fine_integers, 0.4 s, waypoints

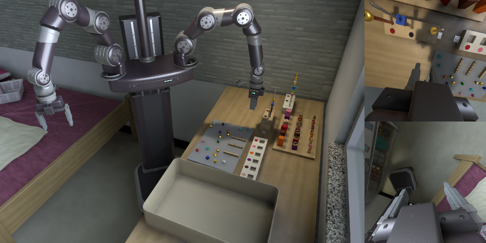R 309 -446 301, 0 0 -100, 0 -100 0, 94. L 218 522 137, 0 1 -100, 77 -64 -1, 26. Base. Camera 1321 -139 951, -79 18 -59, 26 97 -4
30855,-44590,30077,31410,2,-26,9400,21848,52193,13736,-28352,-13333,-47,2624,0,0,0

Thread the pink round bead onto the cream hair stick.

30879,-44576,30077,31423,1,-15,9400,25087,36100,11111,-28415,-13349,1,2624,1,1,-1
